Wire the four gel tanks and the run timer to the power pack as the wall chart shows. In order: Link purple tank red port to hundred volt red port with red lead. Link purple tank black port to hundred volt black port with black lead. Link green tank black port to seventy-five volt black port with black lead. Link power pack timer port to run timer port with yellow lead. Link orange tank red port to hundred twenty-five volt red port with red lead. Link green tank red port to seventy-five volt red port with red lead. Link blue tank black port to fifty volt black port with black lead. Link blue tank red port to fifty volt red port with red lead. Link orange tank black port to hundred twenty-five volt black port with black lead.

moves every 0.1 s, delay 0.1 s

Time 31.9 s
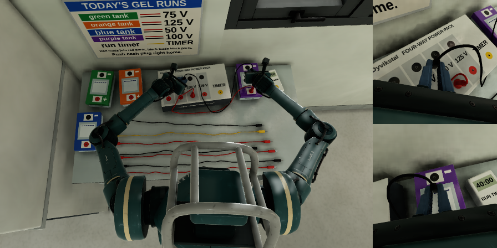C572 R578772406497570571600500504012e617712304 L496767389546571554577500436012e418725305

hold
R499501510 L506502506
R499502519 L512504513501500499500
R499504523501500500500 L514505517
R499504521e483500512 L512505515
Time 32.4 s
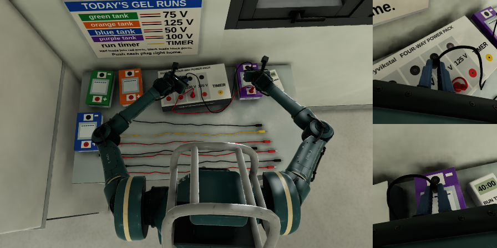C572 R577772411497570571600500504012e612713308 L499768392546570555577500436012e423726308

R499504515 L510505511
R500503510 L506506507
R500505504 L503506503
R500505501 L501506501
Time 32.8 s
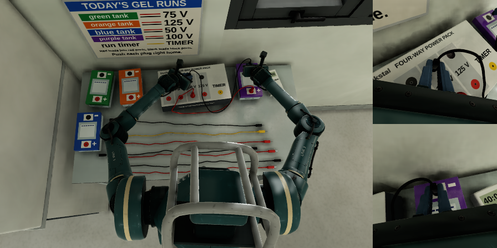C572 R577774417497570572600500504012e607713311 L503770396546570555577500436012e428726309

R500506500 L500506500
R500506500 L500506500
hold
hold
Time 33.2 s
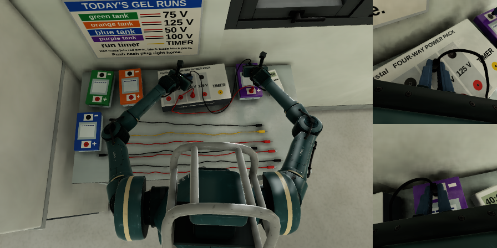C572 R577775417497569572600501504012e606714311 L503772396546569555576500436012e429727309

hold
R500505500 L500505500
R500508500 L500509500
R500512500 L500512500
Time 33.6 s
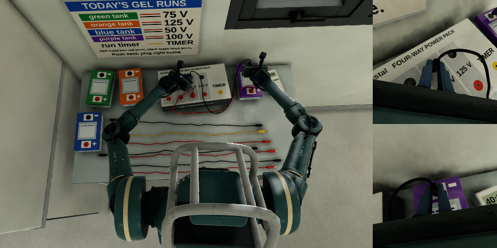C572 R577776417497569572600500504012e606714311 L503773396547569556577500436012e429727309

R500514500 L500514500
R500515499 L500515499
R500517499 L500518499
R500518499 L500518499498500501500
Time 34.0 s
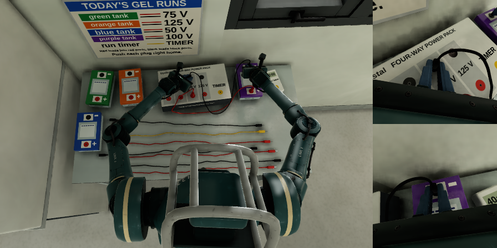C572 R577778417497568573600500504012e605716311 L503775396547568557577500436012e429729308

R500512499 L499512499
R500506499 L500506499
R500500500 L500500500
R500499500 L500499500
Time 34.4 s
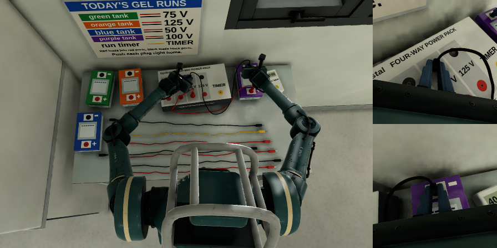C572 R577778417497569572600500504012e606716311 L503775396547568556577500436012e429729308

hold
hold
hold
R500498499 L500498499
hold
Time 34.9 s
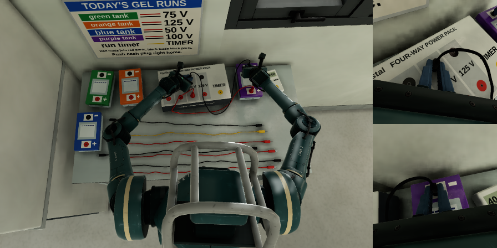C572 R577778417497570572600500504012e606715311 L503775397546569555577500436012e429728309

hold
R500498499500500500510 L500497499500500500510
R500498499500500500509 L500497499500500500509
L499499499
